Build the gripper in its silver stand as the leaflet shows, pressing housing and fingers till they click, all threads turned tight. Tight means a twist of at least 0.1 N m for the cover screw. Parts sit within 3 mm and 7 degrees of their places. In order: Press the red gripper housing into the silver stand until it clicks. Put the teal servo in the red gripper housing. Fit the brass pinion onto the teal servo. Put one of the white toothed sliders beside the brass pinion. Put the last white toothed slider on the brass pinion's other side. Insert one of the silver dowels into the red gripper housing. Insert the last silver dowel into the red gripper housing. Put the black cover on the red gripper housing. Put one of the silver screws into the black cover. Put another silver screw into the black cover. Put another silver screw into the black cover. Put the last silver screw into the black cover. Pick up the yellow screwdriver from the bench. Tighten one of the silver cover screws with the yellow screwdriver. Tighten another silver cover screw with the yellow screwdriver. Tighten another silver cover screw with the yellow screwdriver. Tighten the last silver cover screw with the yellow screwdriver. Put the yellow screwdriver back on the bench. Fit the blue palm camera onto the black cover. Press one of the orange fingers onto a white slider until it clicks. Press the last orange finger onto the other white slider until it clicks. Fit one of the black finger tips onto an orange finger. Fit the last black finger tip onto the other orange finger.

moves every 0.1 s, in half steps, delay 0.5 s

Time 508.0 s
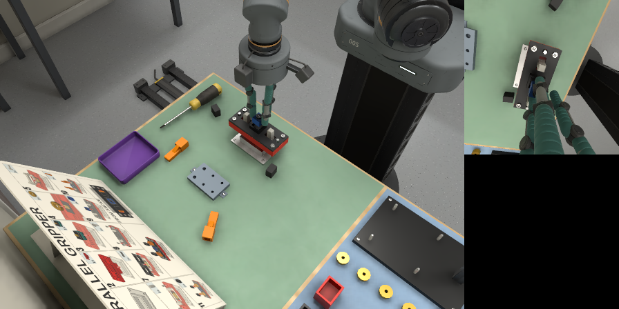C554 R510673399501600500470501595026e534546400

R499508498
R500508500
R500506500
R500506500
R500506500
hold
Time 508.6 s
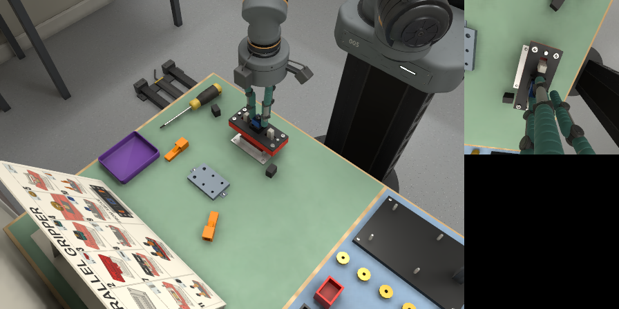C554 R510674399501600500469501595026e533547400

hold
hold
R500506500
R500512500
hold
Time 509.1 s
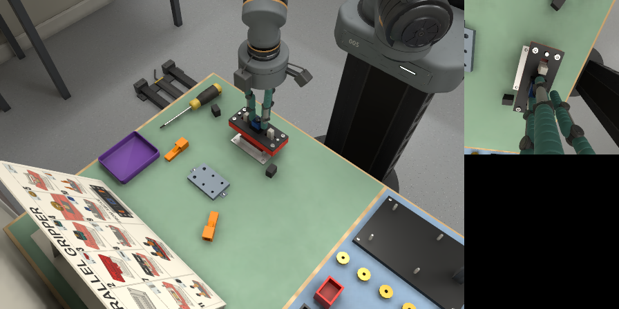C554 R510676399501600499469501595026e532548400

hold
hold
hold
R500500500502500499510
R500500500502500499505
hold
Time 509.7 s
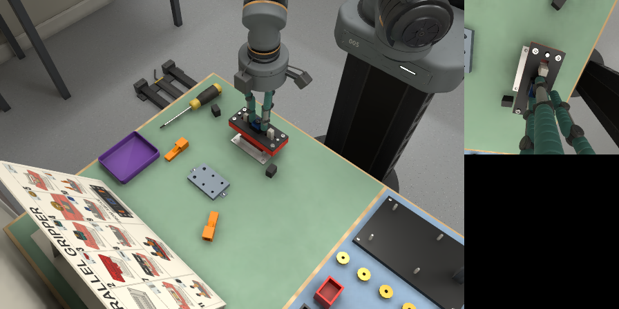C554 R510678399500600499469501595026e531549400

hold
hold
hold
R500488500
R498474496
R488464477497498499500
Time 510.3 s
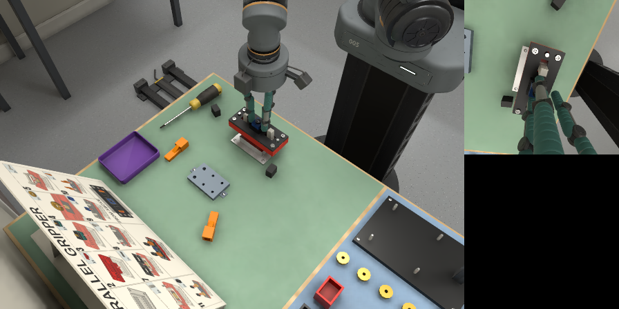C554 R510678399501600500469500595031e531549399

R476464454497494499500
R462482427500486500500
R455502408500476500503
R451516399500470500500
R449522400498466501500
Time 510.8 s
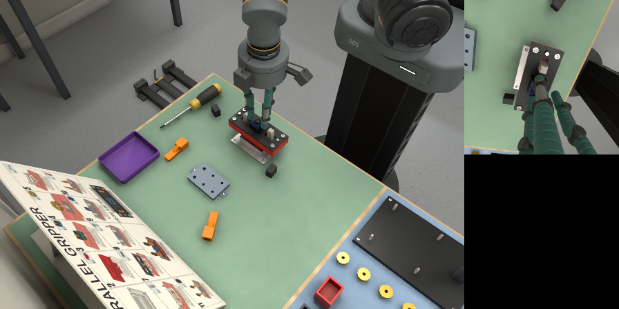C554 R510674398501600500469500595031e533547399

R450524402499464503500
R448522403497466503500
R450524402496466502500
R451528406496468502500
R457538418496478502500
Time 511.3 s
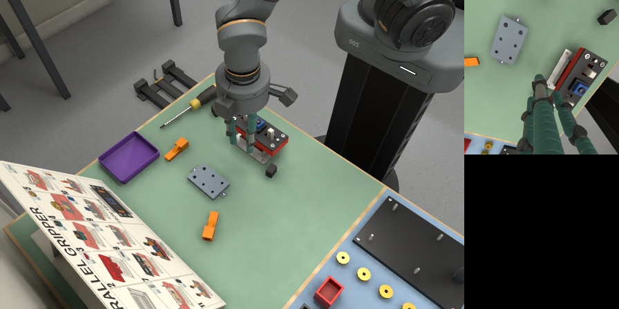C554 R499672377501600501452500588034e531549388

R466546436496490502500
R480542463
R493532488
R497518499
hold
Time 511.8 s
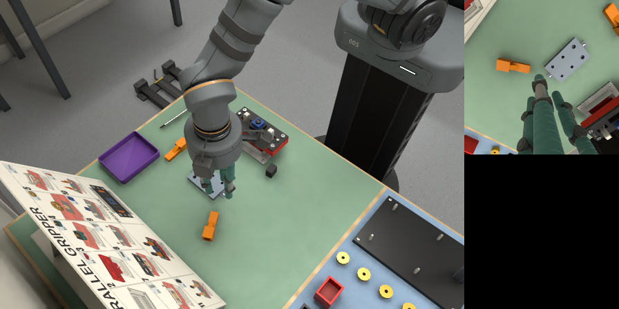C554 R486679351501600501428500569034e522561373

hold
R500500500500498500500
hold
hold
R499514503501498502500
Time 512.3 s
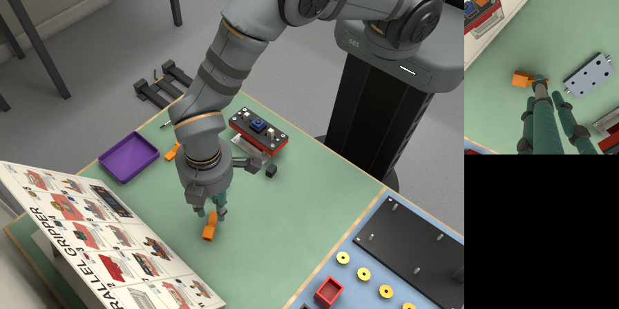C554 R482687345500600500426500568034e516571367

R500526504
R502536504500498500500
R501538502
R498530501
R500516500
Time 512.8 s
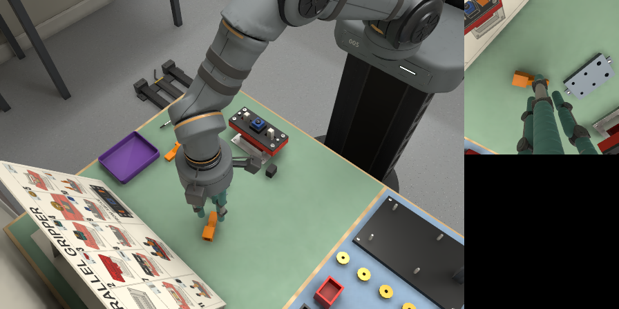C554 R482687345500600500426500567034e516571367

R500506500
hold
hold
R500502500500500500478
hold
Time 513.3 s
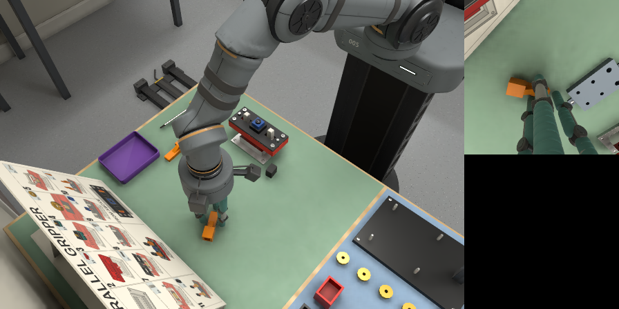C554 R482696345500600500425500566034e514576365

hold
R502502499
hold
hold
hold
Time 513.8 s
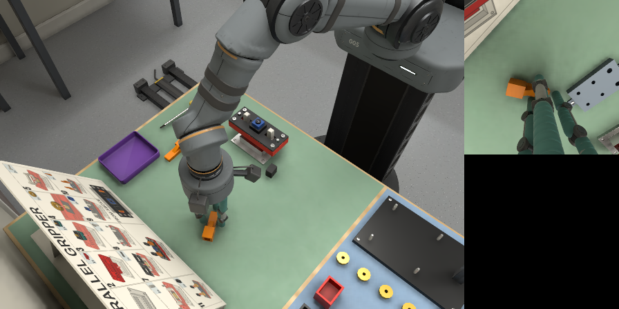C554 R482696346500600500425500566031e514577365

hold
R501490502
R504476505501498502500
R518460523508492508500
R532454541517486515500e565454499
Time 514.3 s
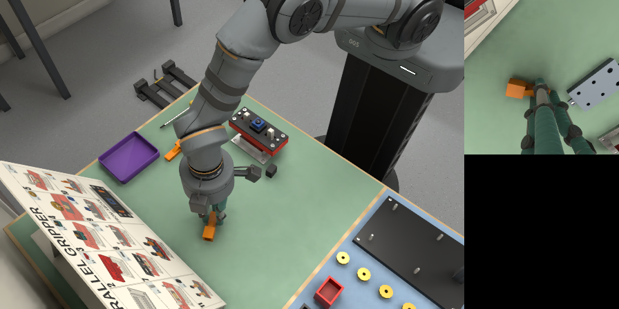C554 R482696345500600500425500566021e514577365

R537458547527478523500
R535464546537472530500
R529470542544470531500
R525472539546472531500
R525472539547472530500
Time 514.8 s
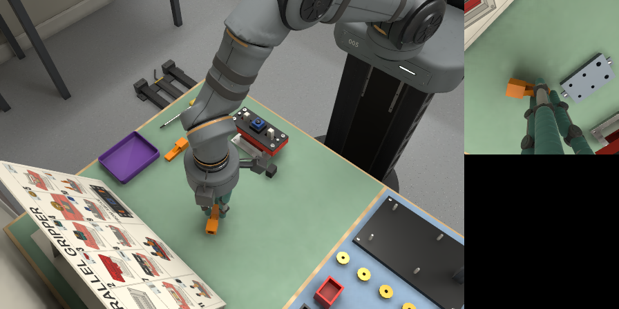C554 R485690349496600503422495563021e517572366

R525470539549474529500
R525470539550474526500
R527470538552476526500
R527468538553478523500
R527468538555480522500
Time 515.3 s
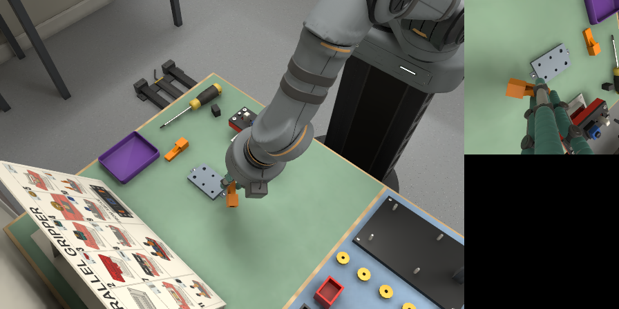C554 R493682361467590529416458534021e540566361

R527468538556482520500
R529468538556486520500
R531468537556488520500
R532468539557490517500
R537464545559494516500
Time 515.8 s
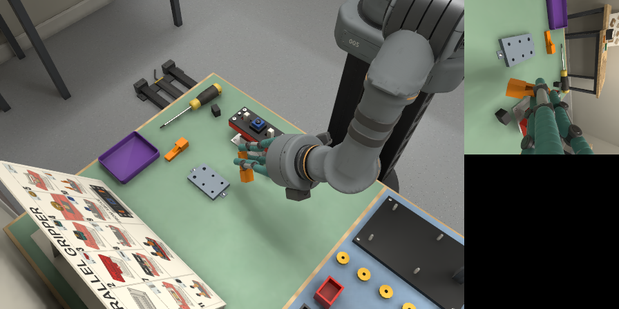C554 R500673371441560553425435491021e556573351

R540464548555496516500
R538476545535498511500e520560491
R533490538518500506500
R521502524
R508510508
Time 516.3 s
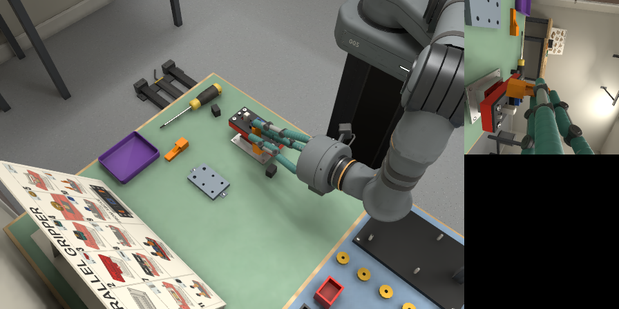C554 R508665381427519566439439449021e564591339

R500510500
hold
hold
R497504499
R492508497499498503500
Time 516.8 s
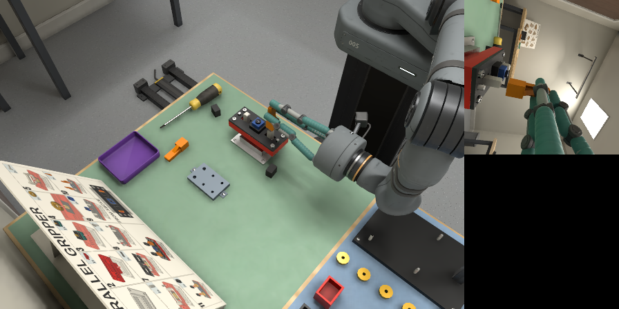C554 R516661390425498566444448436021e569604336

R494508496
R497508499
R500508500
R500506500
R500506500
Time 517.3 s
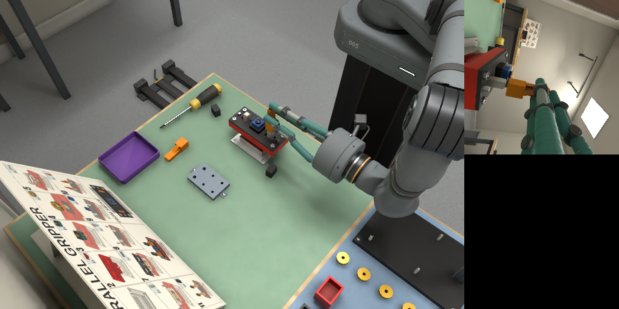C554 R516663390425498567444448436021e569605336

R500506500
hold
hold
hold
R500504500
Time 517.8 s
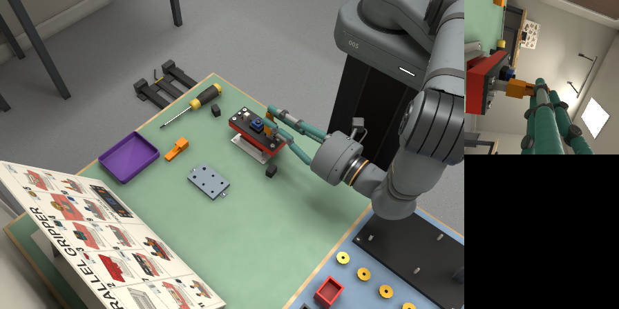C554 R515665390425498566445447436021e568608336

R500510500
R500518500
R500522500
R500520500
R498518501
R498518501
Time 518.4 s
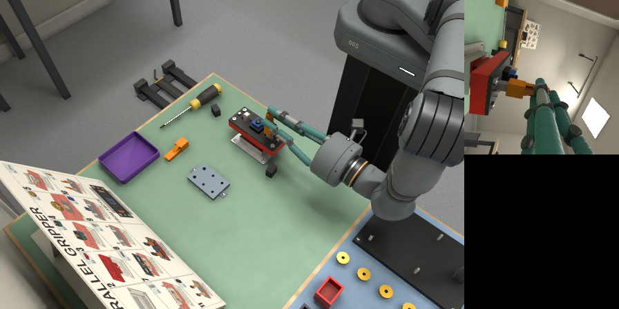C554 R515666390425498566445447436021e568609336

R497520499
R497520497499500492500
hold
hold
R497512497
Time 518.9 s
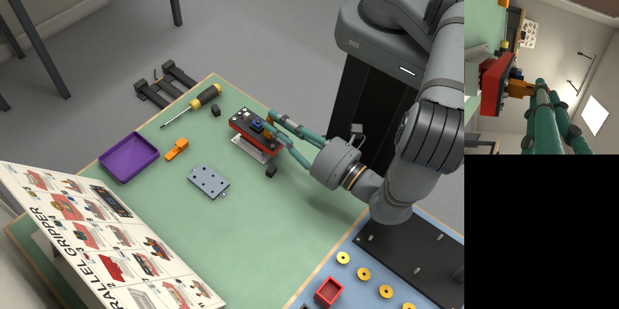C554 R515669390425495566446446436021e568614335

R497504497
R497498497
R499496498
hold
hold
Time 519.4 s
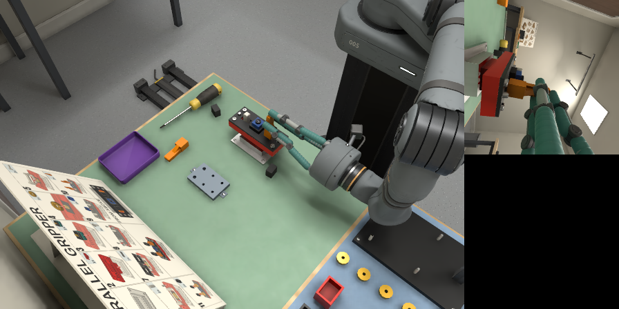C554 R515669390425495566446446435021e568614335

R500500500
R500502500500500500512
hold
hold
hold
hold
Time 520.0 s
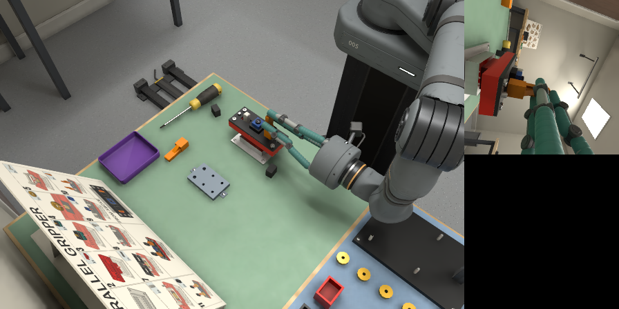C554 R515668390425498566444448436021e568611335

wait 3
R502490499
R500474500
R497450499
R491434499496500502500
R465438500484500504500
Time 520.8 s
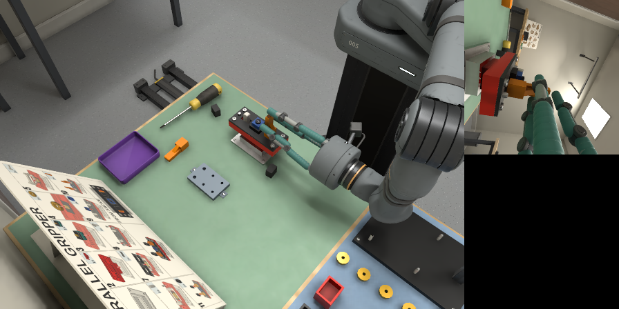C554 R515669390425498566444448436033e568612335

R437454501471502508500e450414536
R431482501453504511500e454420550
R441506499440506512500
R454518498434510513500
R457520496434514513500
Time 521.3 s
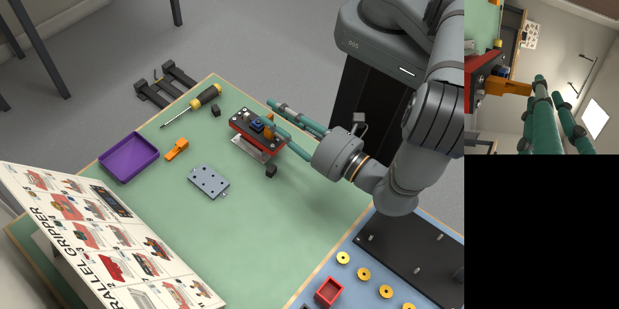C554 R514659390425499566444447436033e567601336

R460520497433516511500
R460520497435520510500
R462520499436524508500
R462520497438528507500
R459520496438532507500
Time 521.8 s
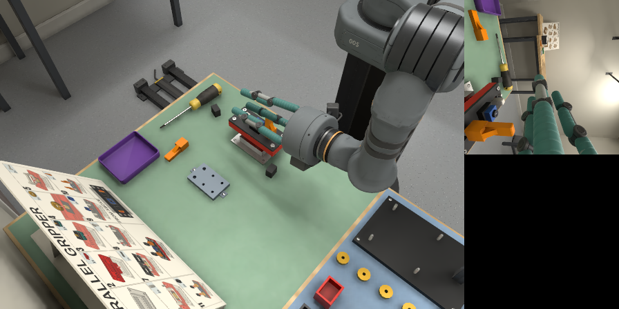C554 R499655390428523565448420470033e557580348

R459518496441534503500
R460518497442538501500
R462518497444540500500
R462518497445544499500
R462518497449546498500
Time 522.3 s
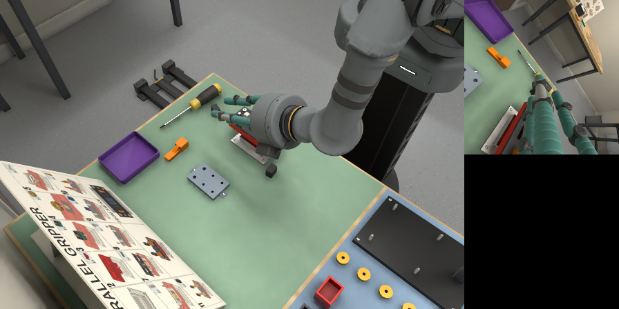C554 R488661389437554556456416531033e551566362

R462520497452548494500
R462518497453550492500
R459516496454552489500
R460518497458552488500
R462520499461554484500
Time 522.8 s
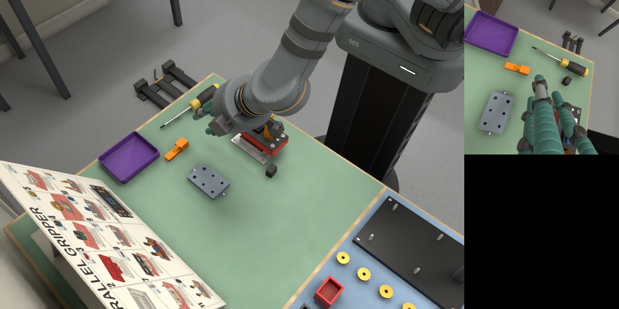C554 R478665388454579541479446581033e542559374

R464522496464556481500
R456530495466556477500
R450540495469552478503
R455556497478534483500
R469564498490516491500
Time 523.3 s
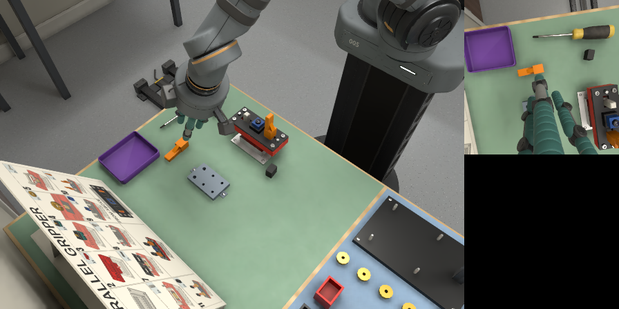C554 R467670387476595522521483596033e524557384

R487554495
R498536496
R504518498
R504506500498500501500
hold
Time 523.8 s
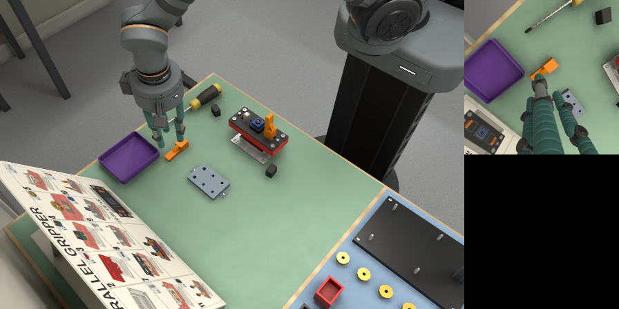C554 R455679387498600502562500578036e501568394

hold
hold
hold
R500514500500498500500
R500528500
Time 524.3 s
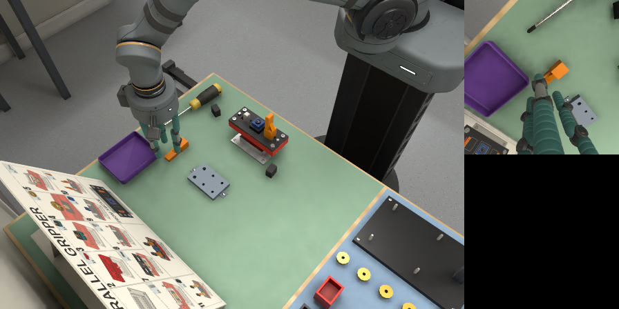C554 R453687386500600500564500577036e496574394

R500538500
R500538500
R501528502
R501516502
R500506500
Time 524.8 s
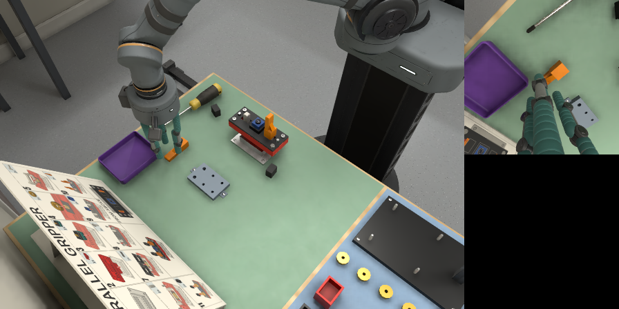C554 R453689386500600500564500577036e496575394

hold
hold
R500504500500498500475
hold
R500504500500500500500
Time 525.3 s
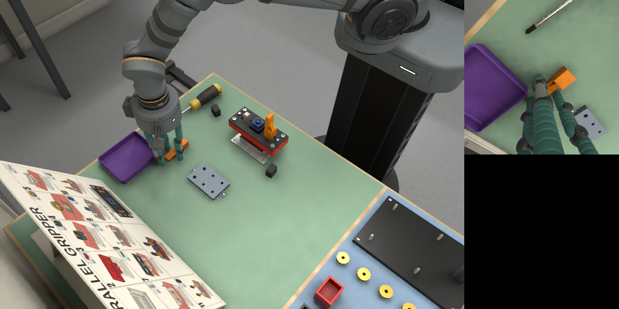C554 R453696387500600500564500577036e494580394

hold
hold
hold
hold
hold
hold
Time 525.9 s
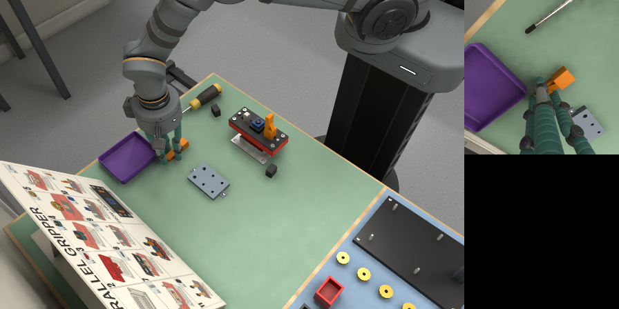C554 R453696387500600500563500578022e494580393

hold
R500490500
R505478502499498498500
R521462508494490492500
R539454514486482487500
R544456516476470480500
R543464514467462473500
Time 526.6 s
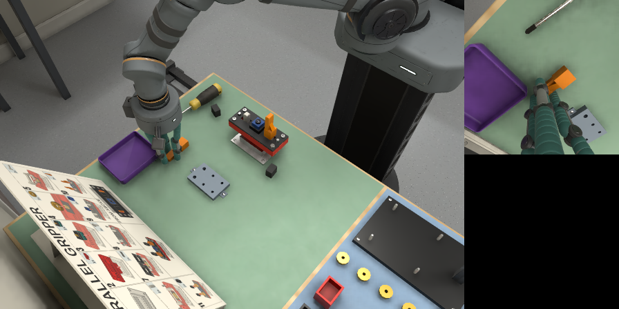C554 R453696387500600500563500577021e494580394

R540470511461458471500
R537472510459458474500
R539472510456458478500
R539470510452460479500
R538470512450462480500
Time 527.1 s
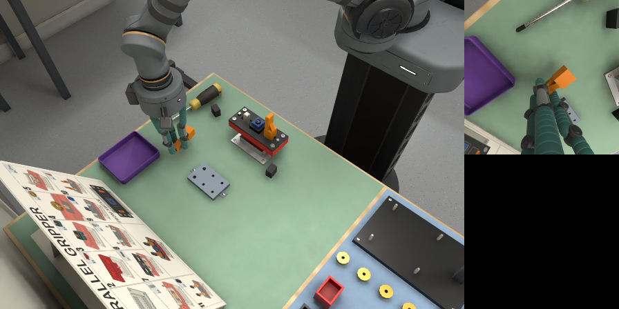C554 R460687389508599491553503585021e495572400

R538472512447464483500
R538472512446468486500
R540470511444470487500
R538470512443472487500
R536470513441476490500
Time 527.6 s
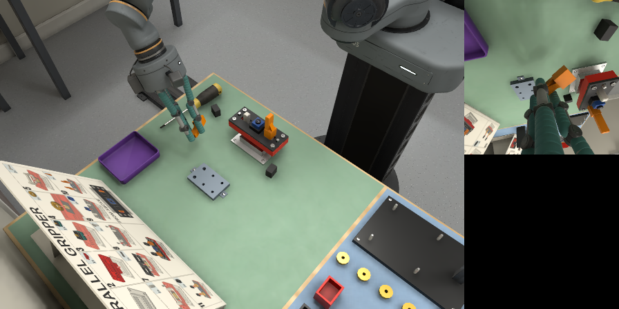C554 R470679392538586466521528594021e485575416

R536470513440480493500
R538468512439482493500
R539468514439484493500
R539468516439488493500
R550466520441492495500
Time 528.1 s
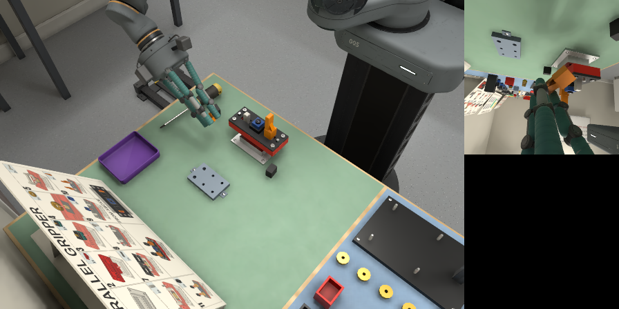C554 R480671395561557445501569573021e475586432

R558468523448496496500
R548488521466498497500
R530512513
R515522505
R505518502
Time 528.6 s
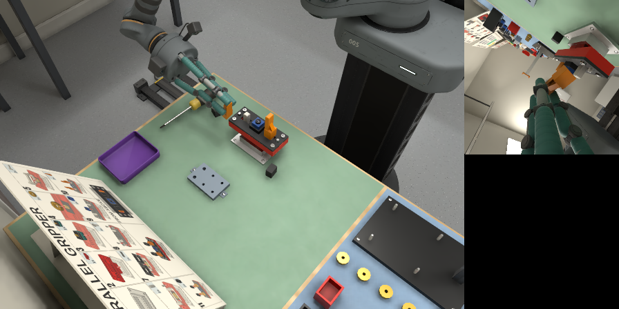C554 R490662399573519434498597525021e470601443

hold
R500502500
hold
hold
R503504501505500502500
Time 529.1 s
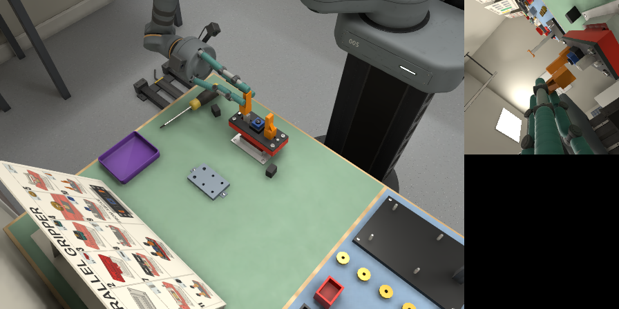C554 R500661403574499433501600500021e470609449

R503506501510500504500
R503506501
R500508500505500502500
R500508500
R500506500500500500500
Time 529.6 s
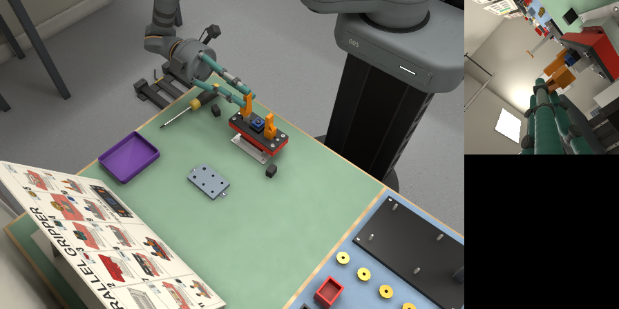C554 R500662403575500433500600500021e470609449

R501508502
R500510500
hold
hold
R500504500
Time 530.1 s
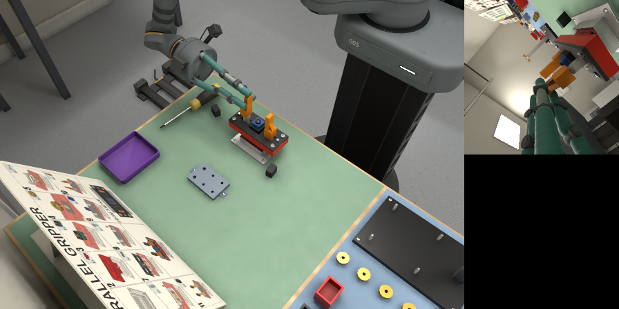C554 R500664403574505433498600506021e470607449

R500498500501500502500
R500496500
hold
R501502502
R501506502
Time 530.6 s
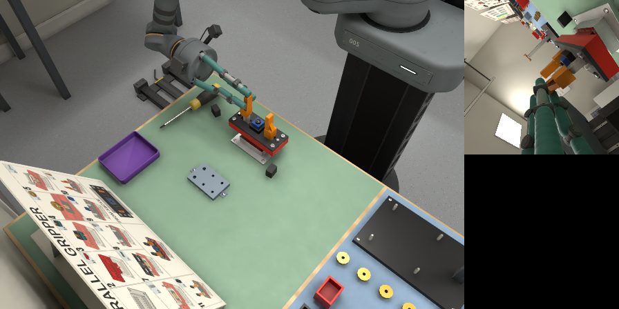C554 R500664404574504433499600505021e470608449

R500508500
R502508499
hold
hold
R500502500
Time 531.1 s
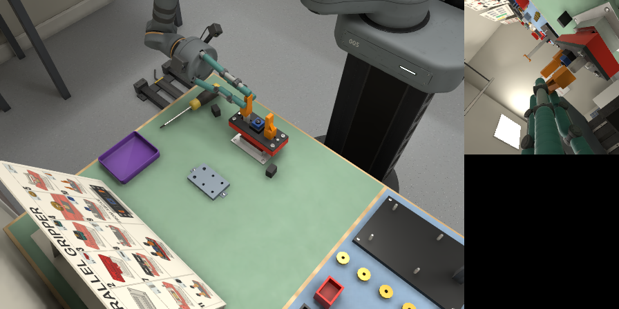C554 R500663404574505433499600505021e470607449

R500498500500500500500
R500496500500500500500
R501496502501500502500
R503502501
R502506499
